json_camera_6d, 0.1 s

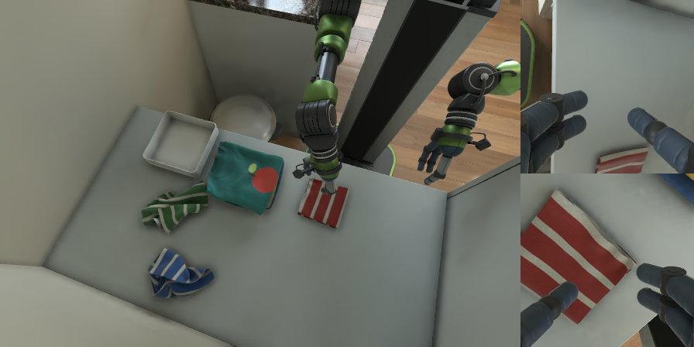R 167 18 793, 5 37 93, -45 -82 36, 49, tips 0 -33 146, 12 33 147, -12 33 147. L 449 -1 736, -8 71 70, -28 65 -70, 34, tips 0 26 145, 12 -25 147, -12 -25 147. Base. Camera 831, -5 -37 -93
{"right": {"position": [0.167, 0.018, 0.793], "rotation": [-0.893, 0.433, -0.128, -0.448, -0.820, 0.356], "gripper": 0.049, "thumb": [0.000, -0.033, 0.146], "index": [0.012, 0.033, 0.147], "middle": [-0.012, 0.033, 0.147]}, "left": {"position": [0.449, -0.001, 0.736], "rotation": [0.958, 0.247, -0.148, -0.277, 0.655, -0.703], "gripper": 0.034, "thumb": [0.000, 0.026, 0.145], "index": [0.012, -0.025, 0.147], "middle": [-0.012, -0.025, 0.147]}, "base": [0.000, 0.000, 0.000]}

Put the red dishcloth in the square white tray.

{"right": {"position": [0.167, 0.019, 0.810], "rotation": [-0.898, 0.420, -0.127, -0.436, -0.819, 0.372], "gripper": 0.048, "thumb": [0.000, -0.033, 0.146], "index": [0.012, 0.033, 0.147], "middle": [-0.012, 0.033, 0.147]}, "left": {"position": [0.449, -0.001, 0.737], "rotation": [0.958, 0.247, -0.148, -0.277, 0.655, -0.703], "gripper": 0.034, "thumb": [0.000, 0.026, 0.145], "index": [0.012, -0.025, 0.147], "middle": [-0.012, -0.025, 0.147]}, "base": [0.000, 0.000, 0.000]}
